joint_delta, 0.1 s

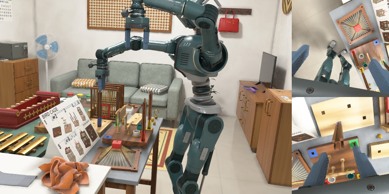R joints 95 31 -107 72 -81 78 -116, 564 -197 293, 0 0 -100, -41 -91 0, 46. L joints 147 45 -130 79 -55 102 -127, 460 330 597, 0 0 -100, 48 -88 0, 110. Torso joints 490. Base. Camera 714 1606 689, -23 -94 -24, -97 22 5

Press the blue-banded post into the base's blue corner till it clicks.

R470486497461492479478500 L500500500500500500500500 B500500500
